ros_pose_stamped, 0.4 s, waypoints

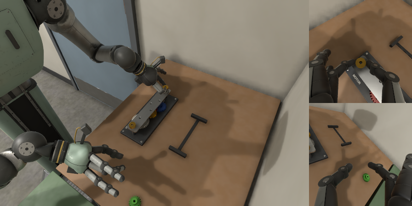R 532 6 981, 72 51 -47, 69 -56 45, 37, tips 0 -29 144, 23 103 129, 0 26 146, -23 102 129. L 453 390 926, 41 45 -79, 72 -70 -2, 24, tips 0 22 145, 23 -78 144, 0 -19 147, -23 -78 145. Base. Camera 783 -139 1527, -39 53 -75, 83 55 -5
right_pose: {position: {x: 0.5316, y: 0.0056, z: 0.9813}, orientation: {x: -0.720, y: -0.467, z: -0.514, w: 0.021}}
right_gripper: {position: 0.0371}
right_thumb: {thumb_x: 0.0000, thumb_y: -0.0288, thumb_z: 0.1444}
right_index: {index_x: 0.0230, index_y: 0.1029, index_z: 0.1289}
right_middle: {middle_x: 0.0000, middle_y: 0.0260, middle_z: 0.1463}
right_ring: {ring_x: -0.0230, ring_y: 0.1020, ring_z: 0.1293}
left_pose: {position: {x: 0.4525, y: 0.3896, z: 0.9264}, orientation: {x: -0.873, y: -0.366, z: -0.294, w: 0.135}}
left_gripper: {position: 0.0235}
left_thumb: {thumb_x: 0.0000, thumb_y: 0.0219, thumb_z: 0.1445}
left_index: {index_x: 0.0230, index_y: -0.0782, index_z: 0.1444}
left_middle: {middle_x: 0.0000, middle_y: -0.0193, middle_z: 0.1466}
left_ring: {ring_x: -0.0230, ring_y: -0.0779, ring_z: 0.1454}
base: {forward: 0.0000, left: 0.0000, turn_left: 0.000}

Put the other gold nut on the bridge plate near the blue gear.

right_pose: {position: {x: 0.5311, y: 0.0052, z: 0.9819}, orientation: {x: -0.719, y: -0.468, z: -0.513, w: 0.020}}
right_gripper: {position: 0.0399}
right_thumb: {thumb_x: 0.0000, thumb_y: -0.0297, thumb_z: 0.1448}
right_index: {index_x: 0.0230, index_y: 0.1027, index_z: 0.1297}
right_middle: {middle_x: 0.0000, middle_y: 0.0274, middle_z: 0.1467}
right_ring: {ring_x: -0.0230, ring_y: 0.1026, ring_z: 0.1285}
left_pose: {position: {x: 0.4528, y: 0.3893, z: 0.9272}, orientation: {x: -0.871, y: -0.365, z: -0.298, w: 0.137}}
left_gripper: {position: 0.0430}
left_thumb: {thumb_x: 0.0000, thumb_y: 0.0308, thumb_z: 0.1445}
left_index: {index_x: 0.0230, index_y: -0.0944, index_z: 0.1354}
left_middle: {middle_x: 0.0000, middle_y: -0.0287, middle_z: 0.1464}
left_ring: {ring_x: -0.0230, ring_y: -0.0939, ring_z: 0.1364}
base: {forward: 0.0001, left: 0.0001, turn_left: 0.000}
